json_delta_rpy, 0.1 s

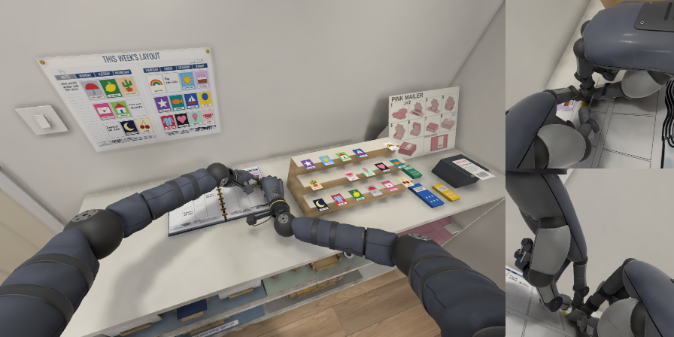R 659 -131 32, 76 11 -64, 65 -4 76, 0, tips 15 42 124, 16 53 125, 7 45 63, -10 43 56, -22 42 51. L 648 -67 9, 5 -6 -100, -74 67 -8, 0, tips 33 -78 95, 32 -119 117, 6 -41 64, -10 -37 59, -22 -38 54. Base. Head -9 42. Camera 130 -13 606, 73 -11 -67, -15 -99 0

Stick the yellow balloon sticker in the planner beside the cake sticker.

{"right": {"thumb": {"thumb_x": 0.0, "thumb_y": -4.1, "thumb_z": 1.0}, "index": {"index_x": 0.0, "index_y": 4.0, "index_z": 1.0}}, "left": {"index": {"index_x": -1.3, "index_y": 1.5, "index_z": 0.3}}}
